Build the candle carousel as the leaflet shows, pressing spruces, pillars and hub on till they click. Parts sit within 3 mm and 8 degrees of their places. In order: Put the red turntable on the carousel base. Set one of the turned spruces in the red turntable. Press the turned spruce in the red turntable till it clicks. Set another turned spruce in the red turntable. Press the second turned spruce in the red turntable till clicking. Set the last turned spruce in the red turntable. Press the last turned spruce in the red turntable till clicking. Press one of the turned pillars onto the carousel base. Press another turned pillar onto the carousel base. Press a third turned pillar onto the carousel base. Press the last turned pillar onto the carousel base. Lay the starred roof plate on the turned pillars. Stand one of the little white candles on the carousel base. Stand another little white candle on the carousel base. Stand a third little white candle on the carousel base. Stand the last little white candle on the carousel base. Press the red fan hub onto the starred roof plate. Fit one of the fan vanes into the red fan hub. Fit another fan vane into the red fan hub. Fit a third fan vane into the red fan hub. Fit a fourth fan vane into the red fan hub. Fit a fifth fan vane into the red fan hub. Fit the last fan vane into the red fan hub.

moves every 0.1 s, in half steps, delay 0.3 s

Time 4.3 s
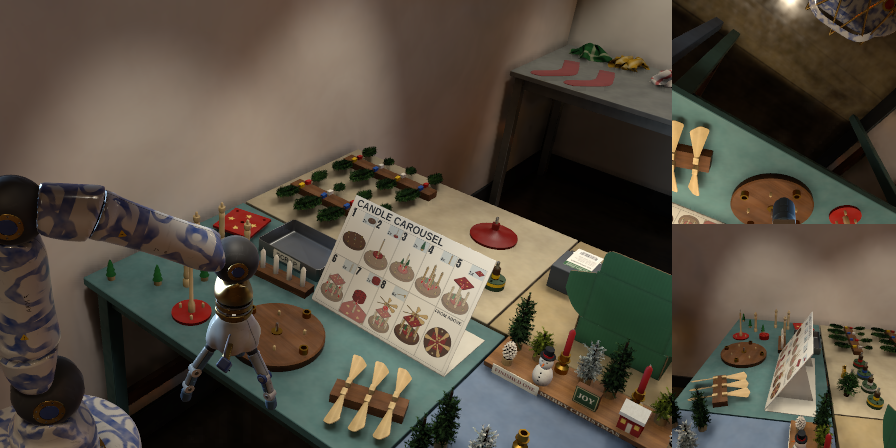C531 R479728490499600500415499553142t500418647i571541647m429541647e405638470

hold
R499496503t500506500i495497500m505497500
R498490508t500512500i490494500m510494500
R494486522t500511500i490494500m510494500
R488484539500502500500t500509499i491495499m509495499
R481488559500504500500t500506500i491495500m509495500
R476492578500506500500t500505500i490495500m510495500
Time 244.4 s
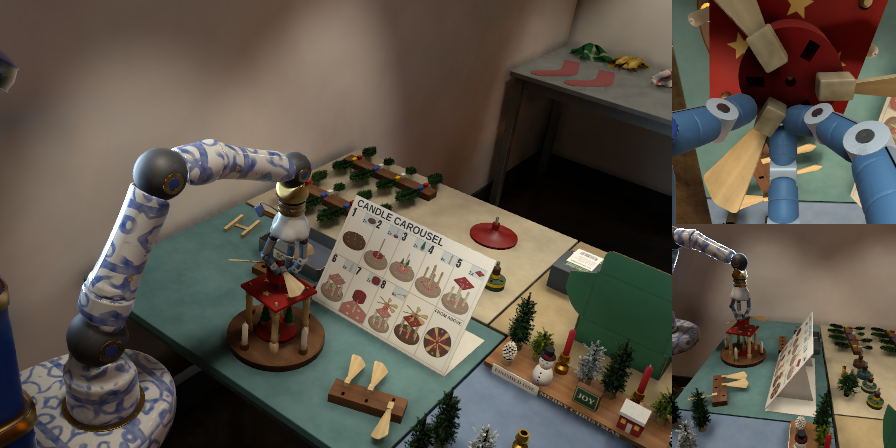C531 R496745604500600499591501542014t500472645i508504647m492504647e438662550

hold
Rt500496500i500500501
Rt500498500i499499500
hold
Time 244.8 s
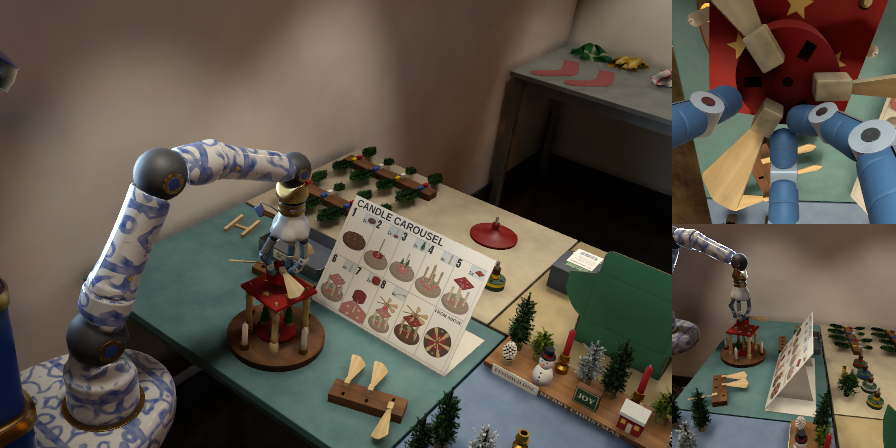C531 R496745604500600499591501542023t500462646i509506646m491505646e438662550

Ri499498499
R500498500t500512500i513507500m488507500
R500490500t500509500i520512500m481511500
R502478499i517510500
R504466499
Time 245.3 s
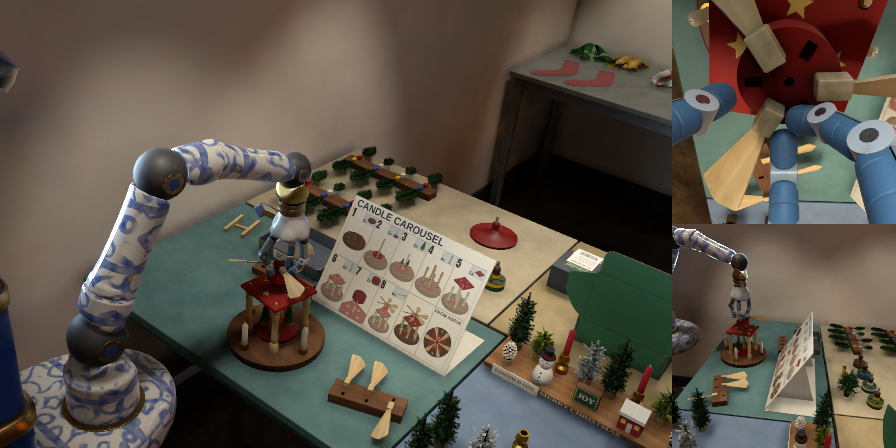C531 R496745604500600499591501542024t500460646i509505646m491505646e438662550

R509458498
R522462486500498500500
R537472473498494501500
R555486457498484501500
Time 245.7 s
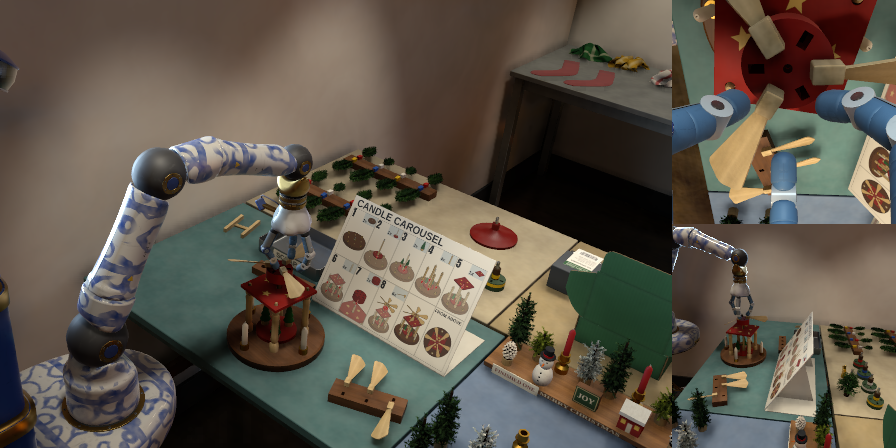C531 R497740603500600499591500542046t500468646i526515646m474515646e438662550

R568500444498476501500
R577512436498472501500
R582522432498470501500
R580532433497470500500e554522485
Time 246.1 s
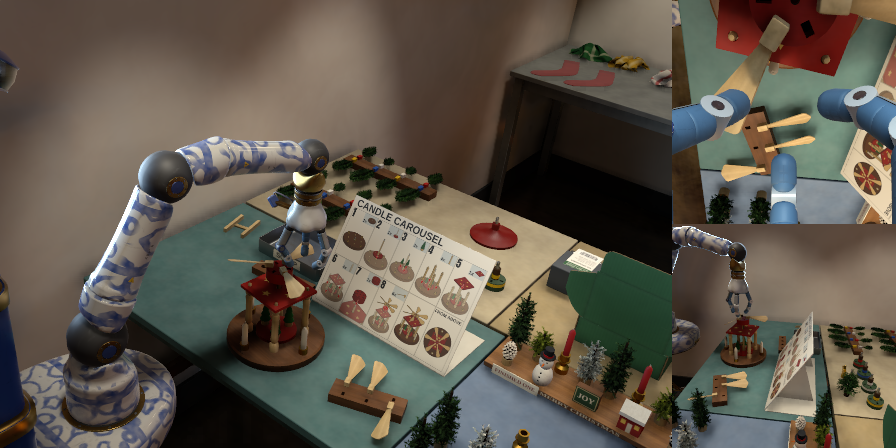C531 R505734598499600499588501547048t500468646i528516646m472516646e441663549

R577540433497468500500
R574548435498468501500
R572556439498468501500
R567564443498468501500
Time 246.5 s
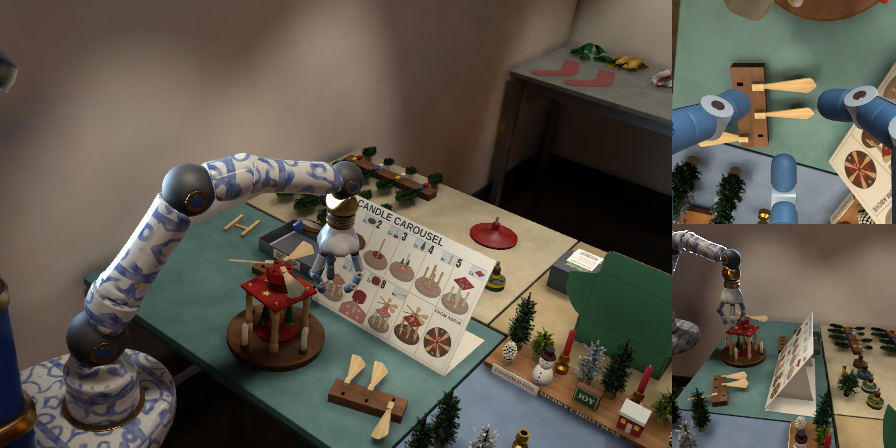C531 R524740581498600498573503568048t500468646i528516646m472516646e451667546

R561574448498468501500
R552584456497468500500
R542592466497470500500
R528590477500474500500
